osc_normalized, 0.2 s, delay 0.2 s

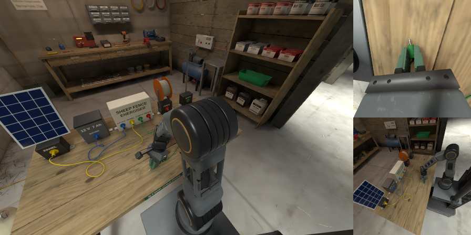R 319 57 19, -12 40 -91, 96 29 0, 13. Base. Camera 10 120 601, 63 -41 -66, -55 -84 0

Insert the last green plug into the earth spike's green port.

[0.122, -0.161, 0.129, -0.047, -0.072, -0.206, 1.00, 0.000, 0.000, 0.000]
